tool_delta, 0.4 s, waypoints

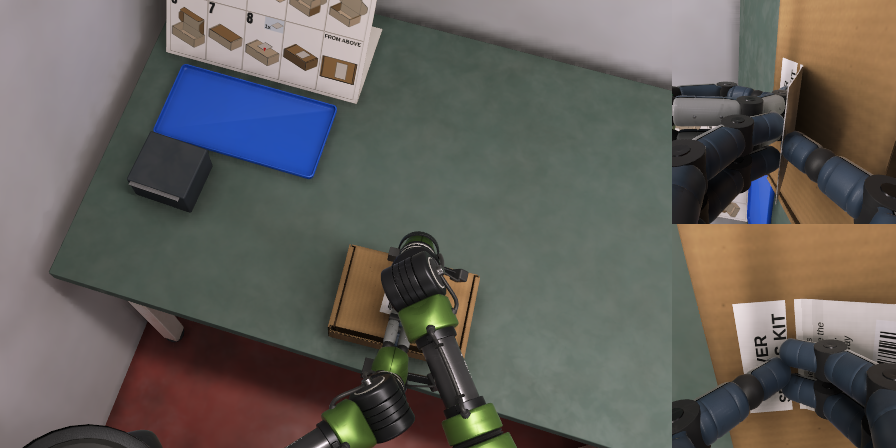R 129 1272 375, 0 100 0, -25 0 -97, 0, tips 0 -5 141, 12 6 143, -12 5 143. L 111 1245 302, 24 41 88, -10 91 -39, 0, tips 0 7 145, 12 -8 147, -12 -8 147. Base. Camera 2218, 0 94 35, 100 0 0

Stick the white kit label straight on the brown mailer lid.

R501501505499500500500t500496502i500503502m500504502 L500500500500500500525t500517501i500489500m500489500 B500500500
